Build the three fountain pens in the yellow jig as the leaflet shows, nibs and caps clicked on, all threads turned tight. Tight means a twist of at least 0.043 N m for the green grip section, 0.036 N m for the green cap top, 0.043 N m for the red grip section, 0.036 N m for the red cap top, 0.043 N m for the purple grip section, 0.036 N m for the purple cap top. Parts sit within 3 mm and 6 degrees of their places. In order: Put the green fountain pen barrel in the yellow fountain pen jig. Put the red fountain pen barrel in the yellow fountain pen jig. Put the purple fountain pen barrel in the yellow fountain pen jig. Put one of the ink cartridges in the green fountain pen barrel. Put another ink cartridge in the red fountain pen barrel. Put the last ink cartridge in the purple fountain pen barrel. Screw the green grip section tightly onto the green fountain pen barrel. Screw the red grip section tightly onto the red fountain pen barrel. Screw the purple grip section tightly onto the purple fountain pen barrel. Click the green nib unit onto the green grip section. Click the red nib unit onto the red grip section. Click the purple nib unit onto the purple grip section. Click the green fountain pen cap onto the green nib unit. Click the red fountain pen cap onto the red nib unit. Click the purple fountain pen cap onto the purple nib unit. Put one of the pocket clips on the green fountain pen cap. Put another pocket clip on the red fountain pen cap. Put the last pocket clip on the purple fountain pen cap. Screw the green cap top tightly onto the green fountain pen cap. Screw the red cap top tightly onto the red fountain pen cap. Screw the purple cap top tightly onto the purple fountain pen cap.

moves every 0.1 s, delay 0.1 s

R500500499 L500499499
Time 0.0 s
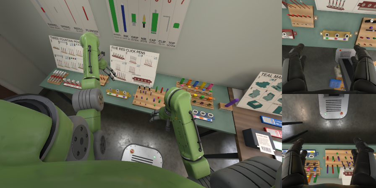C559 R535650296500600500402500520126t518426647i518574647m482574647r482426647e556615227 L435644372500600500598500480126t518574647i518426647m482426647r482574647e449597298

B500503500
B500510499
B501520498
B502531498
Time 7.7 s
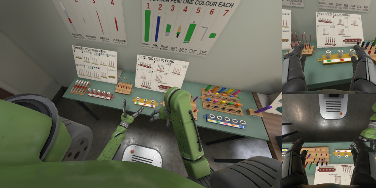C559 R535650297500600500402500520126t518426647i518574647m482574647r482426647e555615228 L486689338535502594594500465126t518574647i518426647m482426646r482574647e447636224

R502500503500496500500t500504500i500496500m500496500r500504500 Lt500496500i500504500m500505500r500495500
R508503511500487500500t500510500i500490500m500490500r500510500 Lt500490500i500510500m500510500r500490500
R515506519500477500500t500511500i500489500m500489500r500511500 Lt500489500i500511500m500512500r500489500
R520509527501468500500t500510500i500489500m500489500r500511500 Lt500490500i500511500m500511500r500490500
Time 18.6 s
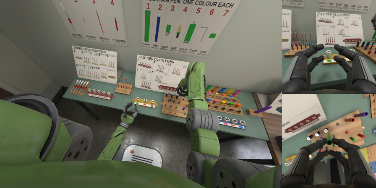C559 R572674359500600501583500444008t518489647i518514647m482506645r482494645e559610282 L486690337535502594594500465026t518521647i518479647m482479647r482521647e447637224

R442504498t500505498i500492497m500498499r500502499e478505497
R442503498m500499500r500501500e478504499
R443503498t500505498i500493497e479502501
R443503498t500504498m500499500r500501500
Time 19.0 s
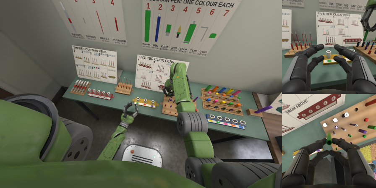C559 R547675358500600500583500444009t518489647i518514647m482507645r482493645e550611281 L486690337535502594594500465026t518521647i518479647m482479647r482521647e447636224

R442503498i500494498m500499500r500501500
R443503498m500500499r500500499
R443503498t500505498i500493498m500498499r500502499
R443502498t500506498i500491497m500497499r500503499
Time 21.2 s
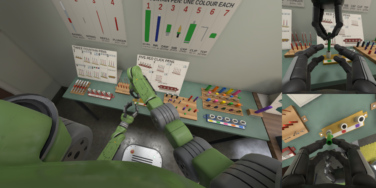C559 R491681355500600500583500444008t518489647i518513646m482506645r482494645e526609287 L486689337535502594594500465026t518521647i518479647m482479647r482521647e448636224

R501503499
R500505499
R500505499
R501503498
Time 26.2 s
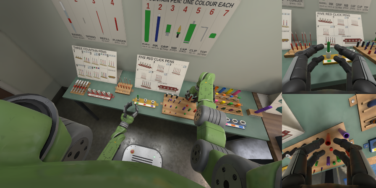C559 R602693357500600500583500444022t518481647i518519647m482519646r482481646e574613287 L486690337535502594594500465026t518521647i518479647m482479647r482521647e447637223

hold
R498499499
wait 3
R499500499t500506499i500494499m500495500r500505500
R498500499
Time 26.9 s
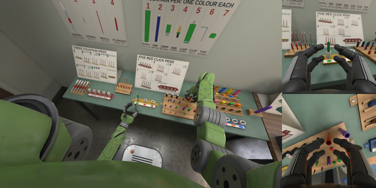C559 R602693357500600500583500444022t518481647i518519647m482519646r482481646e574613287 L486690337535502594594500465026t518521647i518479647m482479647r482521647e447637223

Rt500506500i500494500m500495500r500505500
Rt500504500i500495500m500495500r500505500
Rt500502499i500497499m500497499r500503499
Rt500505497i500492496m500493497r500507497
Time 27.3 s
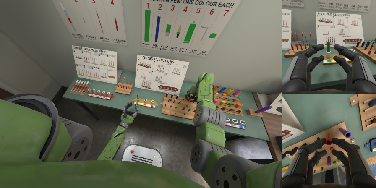C559 R602694357500600500583500444010t518487647i518514647m482512647r482488647e574613287 L486690337535502594594500465026t518521647i518479647m482479647r482521647e447637223

R500498499
R500497499t500506498i500491497m500494498r500506498
R500495499
R500494499
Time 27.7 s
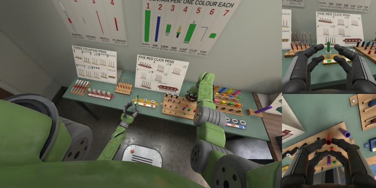C559 R602693357500600500583500444008t518488646i518512646m482507644r482493644e574613287 L486690337535502594594500465026t518521647i518479647m482479647r482521647e447637223

R500493500
R499494500
R499496499
hold
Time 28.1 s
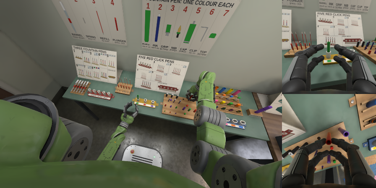C559 R602691357500600500583500444008t518488646i518512646m482507644r482493644e574613286 L486690337535502594594500465026t518521647i518479647m482479647r482521647e447637223

hold
hold
R500504500
R500508500t500505498i500494497m500498499r500502499
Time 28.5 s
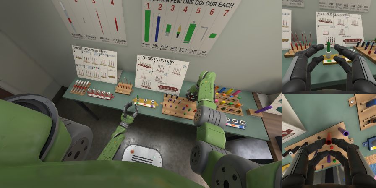C559 R602691357500600500583500444008t518488646i518512646m482507644r482493644e574613287 L486690337535502594594500465026t518521647i518479647m482479647r482521647e447637223

R500506499t500502500i500498500m500499500r500501500
Rt500499500i500501500m500501500r500499500
Rt500499500i500501500m500502500r500498500
Rt500498500i500502500m500502500r500498500
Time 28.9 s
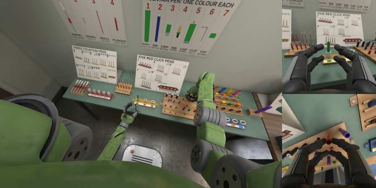C559 R602693357500600500583500444011t518487647i518514647m482508644r482492644e574613287 L486690337535502594594500465026t518521647i518479647m482479647r482521647e447637223

Rt500497500i500502500m500503500r500497500
Rt500495500i500504500m500506501r500494501
Ri500504500m500508502r500492502
Rt500498500
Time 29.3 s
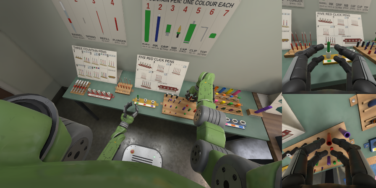C559 R602693357500600500583500444020t518482647i518517647m482513645r482487645e574613287 L486690337535502594594500465026t518521647i518479647m482479647r482521647e447637223

Rm500505501r500495501
hold
R499500499
Rm500501500r500499500
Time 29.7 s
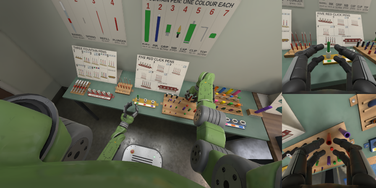C559 R602693357500600500583500444021t518481647i518519647m482518646r482482646e574613287 L486690337535502594594500465026t518521647i518479647m482479647r482521647e447637223

hold
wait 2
R500500499t500505500i500494500m500496500r500504500
R500501499
Rt500505500i500494500m500496500r500504500
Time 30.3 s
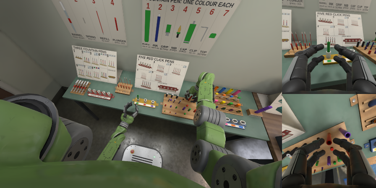C559 R602693357500600500583500444019t518482647i518518647m482518646r482482646e574613287 L486690337535502594594500465026t518521647i518479647m482479647r482521647e447637223

Rt500505500i500496500m500495500r500505500
Rt500501499i500499499
Rt500503498i500494497m500496498r500504498
R499498499t500505497i500491496m500496497r500504497
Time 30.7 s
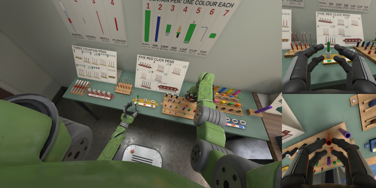C559 R602694357500600500583500444011t518487647i518514647m482512646r482488646e574613287 L486690337535502594594500465026t518521647i518479647m482479647r482521647e447637223

R500496499t500506498i500491497m500496498r500504498
R500495499
R500494499m500498500r500502500
R499494499
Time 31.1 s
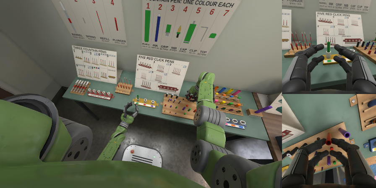C559 R602693357500600500583500444009t518487646i518512646m482508644r482492644e574613287 L486690337535502594594500465026t518521647i518479647m482479647r482521647e447637223

R500494500
Rt500506498i500491497
Rm500499499r500501499
R499499499m500498499r500502499
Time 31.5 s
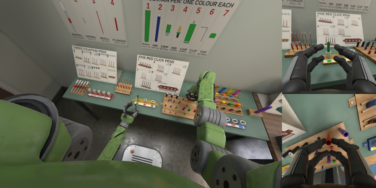C559 R602691357500600500583500444009t518487646i518512646m482507644r482493644e574612287 L486690337535502594594500465026t518521647i518479647m482479647r482521647e447637223

hold
R499497499i500490496
R499491499t500507497
R499482499r500502499e500490500 Le500501500
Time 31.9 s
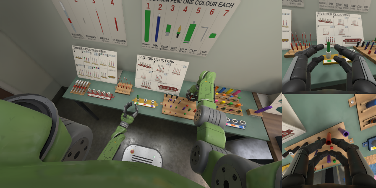C559 R602690357500600500583500444008t518487646i518512647m482507644r482493644e574612287 L486690337535502594594500465026t518521647i518479647m482479647r482521647e447637223

R497469499m500498499e499486499 Le500502500
R491461498
R474465498499500500500
R456474498
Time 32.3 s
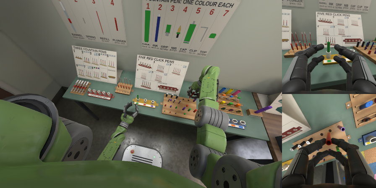C559 R597676357500600501583500444008t518488646i518512647m482507644r482493644e571608284 L486690337535502594594500465026t518521647i518479647m482479647r482521647e447637223

R445486497
R441494497
R440498497
R441498498
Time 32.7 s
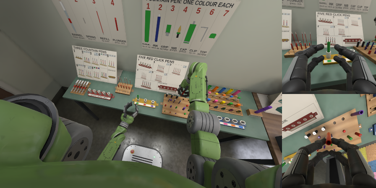C559 R576672356501600500583499444008t518488646i518512647m482507644r482493644e563609280 L486690337535502594594500465026t518521647i518479647m482479647r482521647e447637223

R442498497
R441498496
R441498497500500501500
R442498497
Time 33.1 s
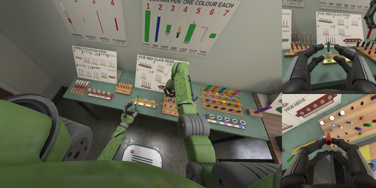C559 R551672354501600500583499444008t518488646i518512647m482507644r482493644e553611277 L486690337535502594594500465026t518521647i518479647m482479647r482521647e447637223

R442497497
R442498497
R442499497
R444502497
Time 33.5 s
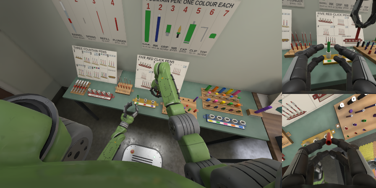C559 R526671353501600500583499444008t518488646i518512647m482507644r482493644e545611278 L486690337535502594594500465026t518521647i518479647m482479647r482521647e447637223

R452511497
R463520498
R479523498
R493519499
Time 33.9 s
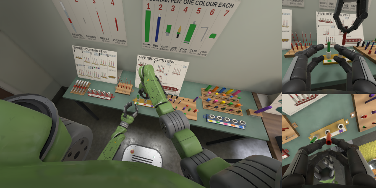C559 R507678352501600499583499444008t518488646i518512647m482507644r482493644e535613281 L486690337535502594594500465026t518521647i518479647m482479647r482521647e448637223

R501512499
R502505499
hold
hold
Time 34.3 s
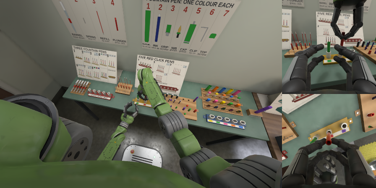C559 R507682352500600500583500444008t518488646i518512647m482507644r482493644e535614281 L486690337535502594594500465026t518521647i518479647m482479647r482521647e447637223

R501500499
hold
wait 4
R501499499
hold
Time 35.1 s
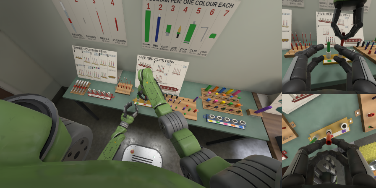C559 R507682352500600500583500444008t518488646i518512647m482507644r482493644e535615281 L486690337535502594594500465026t518521647i518479647m482479647r482521647e448637223

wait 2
R501501499
R502503499
R502505499
R501506499
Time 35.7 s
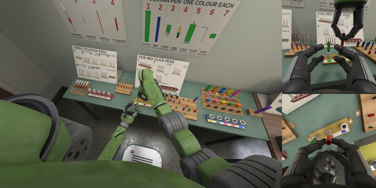C559 R507683352500600500583500444008t518488646i518512647m482507644r482493644e535615281 L486690337535502594594500465026t518521647i518479647m482479647r482521647e448637223

hold
hold
hold
R500507499
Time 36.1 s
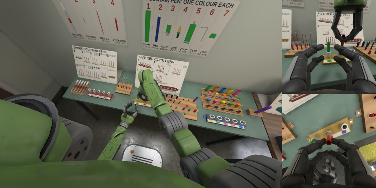C559 R507684352500600500583500444008t518488646i518512647m482507644r482493644e535615281 L486690337535502594594500465026t518521647i518479647m482479647r482521647e448637223

R500514499
R501517499
R501516498
R501509498
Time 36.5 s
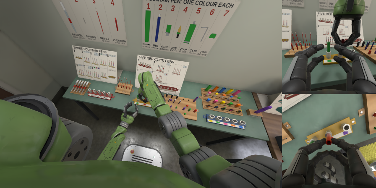C559 R507690352500600499583499444008t518488646i518512647m482507644r482493644e535617281 L486690337535502594594500465026t518521647i518479647m482479647r482521647e448637223

R500502499
hold
hold
R501499499500499500500t500505498i500492497
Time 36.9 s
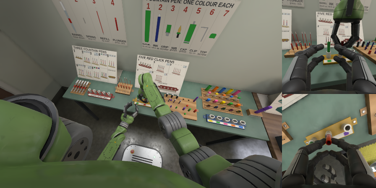C559 R507692352500600500583500444008t518488646i518512647m482507644r482493644e535618281 L486690337535502594594500465026t518521647i518479647m482479647r482521647e448637223

R501499499500498500500t500502499i500497499m500499500r500501500
Rt500499500i500501500m500501500r500499500
R500498499t500499500i500501500m500502500r500498500
R500491499t500498500i500502500m500502500r500498500
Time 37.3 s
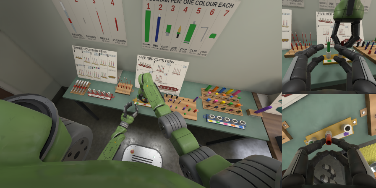C559 R507692352500600499584500446011t518486646i518513647m482508644r482492644e535618281 L486690337535502594594500465026t518521647i518479647m482479647r482521647e448637223

R502483499t500498500i500502500m500503500r500497500
R508472499t500496500i500505500m500505501r500495501e505490496 Le500501500
R517467498m500507502r500493502e509488495 Le500502500
R534474499500500500500m500507502r500493502 L501499499
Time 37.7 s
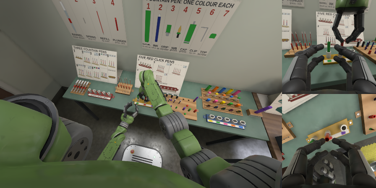C559 R511681352500600500584500446019t518482647i518517647m482513645r482487645e537614279 L486690337535502594594500465026t518521647i518479647m482479647r482521647e448638223

R550487499t500499500
R558496500m500503501r500497501
R560501500m500502501r500498501
R559503499
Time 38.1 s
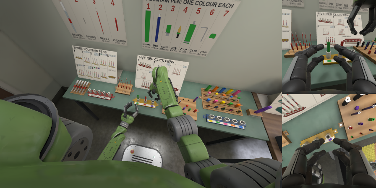C559 R533678353499600500584501446021t518481647i518519647m482518646r482482646e546615277 L486690337535502594594500465026t518521647i518479647m482479647r482521647e447638223

R558503499m500501500
R558503499500501499500r500499500
R558503499
R558503499
